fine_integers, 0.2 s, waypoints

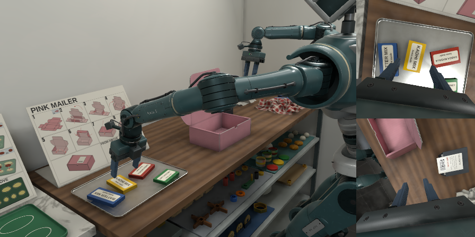R 518 -284 1020, 5 24 -97, 97 -23 0, 39. L 522 538 854, 34 -2 -94, -7 -100 -1, 77. Base. Camera -240 1124 1340, 63 -71 -32, -76 -65 -4
51816,-28383,101979,-23261,-18422,-2910,3923,52240,53815,85448,30888,-1146,5407,7694,0,0,0

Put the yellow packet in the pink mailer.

51826,-28391,101965,-23291,-18403,-2918,3923,53070,54119,80281,30890,-1142,5409,7694,-31,-18,-1
